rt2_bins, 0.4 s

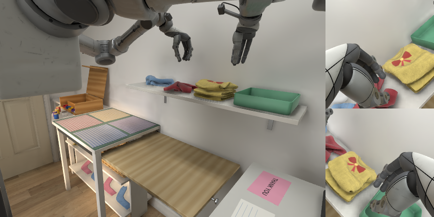R 648 -258 1277, 8 14 -99, 94 33 12, 25, tips 15 30 134, 25 71 135, 6 72 135, -11 72 131. L 649 -12 1277, 8 -13 -99, -96 26 -12, 27, tips 15 -29 134, 25 -72 135, 6 -72 135, -11 -72 131. Base. Camera -69 -563 1299, 70 66 -29, 69 -72 2

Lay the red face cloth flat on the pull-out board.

0 132 170 126 119 138 120 192 128 128 128 128 128 128 128 128 128 128 128 128 132 172 126 137 138 131 190 128 128 128 128 128 128 128 128 128 128 128 128 128 128 128
